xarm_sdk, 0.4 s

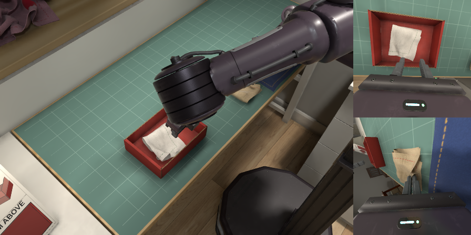R 348 -120 26, 0 77 -64, 0 -64 -77, 2. L 364 296 117, 21 -9 -97, -1 -100 9, 40. Base. Camera -25 783 979, 39 -47 -79, -74 -67 3
right.set_servo_cartesian([347.9, -120.2, 25.9, -129.5, 0.1, 0.2])
right.set_gripper_position(16)
left.set_servo_cartesian([363.7, 295.7, 116.8, 174.8, -11.9, 0.7])
left.set_gripper_position(312)
base.move(0.0, 0.0, 0.0)

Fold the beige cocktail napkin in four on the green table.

right.set_servo_cartesian([353.1, -120.1, 26.5, -129.5, 0.1, 0.2])
right.set_gripper_position(12)
left.set_servo_cartesian([363.7, 295.9, 116.8, 174.8, -11.9, 0.7])
base.move(0.0, -0.1, 0.0)
